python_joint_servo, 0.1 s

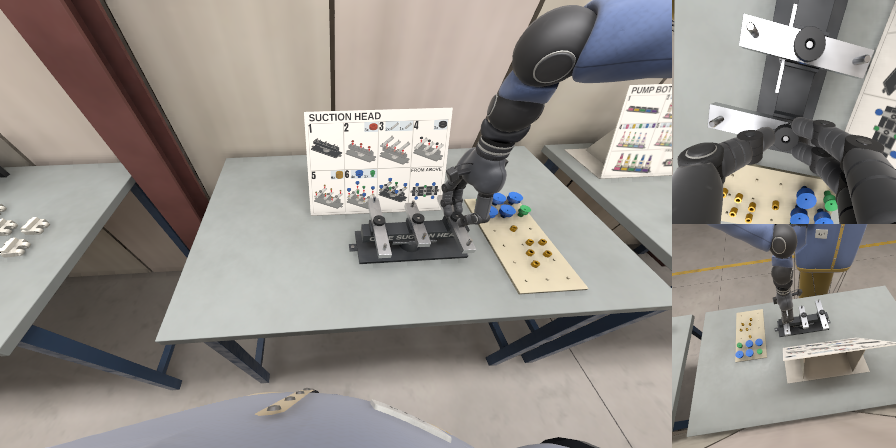R joints 123 45 -117 129 -74 16 148, 599 -229 125, 0 -1 -100, 93 37 0, 17, tips 0 -21 176, 15 18 178, -15 19 177. Torso joints 614. Base. Camera 132 6 577, 65 11 -75, 16 -99 0
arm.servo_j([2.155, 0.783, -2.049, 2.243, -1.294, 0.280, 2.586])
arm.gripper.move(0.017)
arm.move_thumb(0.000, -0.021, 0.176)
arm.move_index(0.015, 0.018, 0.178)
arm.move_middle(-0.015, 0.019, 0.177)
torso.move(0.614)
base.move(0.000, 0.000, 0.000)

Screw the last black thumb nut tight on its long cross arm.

arm.servo_j([2.155, 0.784, -2.049, 2.241, -1.294, 0.282, 2.574])
arm.gripper.move(0.003)
arm.move_thumb(0.000, -0.014, 0.174)
arm.move_index(0.015, 0.013, 0.177)
arm.move_middle(-0.015, 0.014, 0.176)
